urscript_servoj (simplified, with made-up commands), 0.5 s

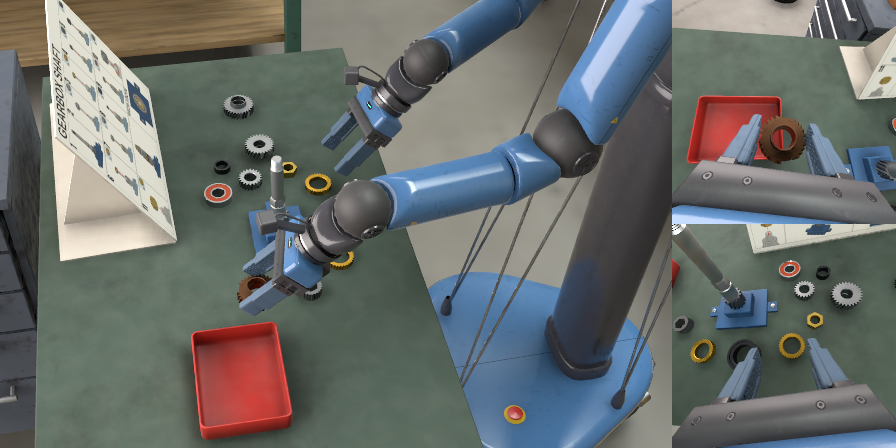R joints -34 -11 100 -23 -52 -144, 463 -37 78, 67 8 -74, 12 -99 0, 61. L joints 13 13 83 19 -58 151, 655 280 134, 65 -14 -75, -21 -98 1, 58. Torso joints 845. Base. Camera 740 1129 1155, -16 -67 -72, -98 21 3
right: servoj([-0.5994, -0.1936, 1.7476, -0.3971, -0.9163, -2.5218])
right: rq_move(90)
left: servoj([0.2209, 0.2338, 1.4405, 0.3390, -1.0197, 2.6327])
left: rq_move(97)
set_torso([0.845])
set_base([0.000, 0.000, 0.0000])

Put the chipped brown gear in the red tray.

right: servoj([-0.5989, -0.1960, 1.7497, -0.3972, -0.9153, -2.5217])
left: servoj([0.2912, 0.3268, 1.1357, 0.2874, -0.7689, 2.7062])
left: rq_move(125)
set_base([0.000, 0.000, -0.0002])
